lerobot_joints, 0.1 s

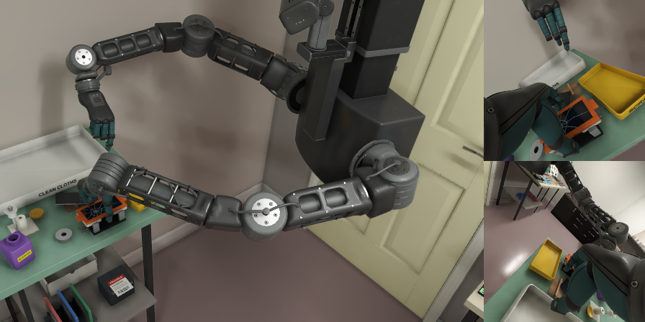R joints -66 142 57 58 153 -81 -102, 628 -269 130, 16 5 -99, -31 95 0, 41, tips 15 8 124, 16 85 126, 6 44 74, -10 40 66. L joints 79 -2 -61 42 81 -69 -36, 671 -83 45, 0 0 -100, -31 95 0, 73, tips 15 -3 125, 24 -91 126, 6 -91 125, -10 -40 66. Torso joints 514. Base. Camera 748 814 907, -37 -69 -62, -91 40 9
{"right_j1.pos": -66.5, "right_j2.pos": 141.7, "right_j3.pos": 57.3, "right_j4.pos": 58.2, "right_j5.pos": 152.8, "right_j6.pos": -81.5, "right_j7.pos": -102.4, "right_grip.pos": 43, "right_thumb_x.pos": 15.2, "right_thumb_y.pos": 8.2, "right_thumb_z.pos": 124.5, "right_index_x.pos": 15.6, "right_index_y.pos": 85.3, "right_index_z.pos": 125.8, "right_middle_x.pos": 6.1, "right_middle_y.pos": 43.8, "right_middle_z.pos": 74.3, "right_ring_x.pos": -9.8, "right_ring_y.pos": 40.3, "right_ring_z.pos": 66.4, "left_j1.pos": 78.6, "left_j2.pos": -1.5, "left_j3.pos": -61.3, "left_j4.pos": 41.7, "left_j5.pos": 81.4, "left_j6.pos": -69.2, "left_j7.pos": -36.1, "left_grip.pos": 76, "left_thumb_x.pos": 15.1, "left_thumb_y.pos": -3.0, "left_thumb_z.pos": 124.6, "left_index_x.pos": 23.9, "left_index_y.pos": -91.0, "left_index_z.pos": 125.6, "left_middle_x.pos": 6.1, "left_middle_y.pos": -91.0, "left_middle_z.pos": 125.3, "left_ring_x.pos": -9.9, "left_ring_y.pos": -39.9, "left_ring_z.pos": 66.4, "t1.pos": 514.0, "forward.pos": 0.0, "left.pos": 0.0, "turn_left.pos": 0.0}

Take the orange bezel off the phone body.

{"right_j1.pos": -66.5, "right_j2.pos": 141.7, "right_j3.pos": 57.3, "right_j4.pos": 58.2, "right_j5.pos": 152.8, "right_j6.pos": -81.5, "right_j7.pos": -102.4, "right_grip.pos": 43, "right_thumb_x.pos": 15.3, "right_thumb_y.pos": 8.2, "right_thumb_z.pos": 123.9, "right_index_x.pos": 15.6, "right_index_y.pos": 85.5, "right_index_z.pos": 125.9, "right_middle_x.pos": 6.1, "right_middle_y.pos": 43.8, "right_middle_z.pos": 73.7, "right_ring_x.pos": -9.9, "right_ring_y.pos": 40.3, "right_ring_z.pos": 66.5, "left_j1.pos": 78.5, "left_j2.pos": -1.5, "left_j3.pos": -61.3, "left_j4.pos": 42.1, "left_j5.pos": 81.3, "left_j6.pos": -69.2, "left_j7.pos": -35.8, "left_grip.pos": 62, "left_thumb_x.pos": 15.1, "left_thumb_y.pos": -14.0, "left_thumb_z.pos": 124.6, "left_index_x.pos": 23.9, "left_index_y.pos": -80.0, "left_index_z.pos": 125.6, "left_middle_x.pos": 6.1, "left_middle_y.pos": -79.0, "left_middle_z.pos": 125.3, "left_ring_x.pos": -10.7, "left_ring_y.pos": -39.9, "left_ring_z.pos": 65.9, "t1.pos": 514.0, "forward.pos": 0.0, "left.pos": 0.0, "turn_left.pos": 0.0}
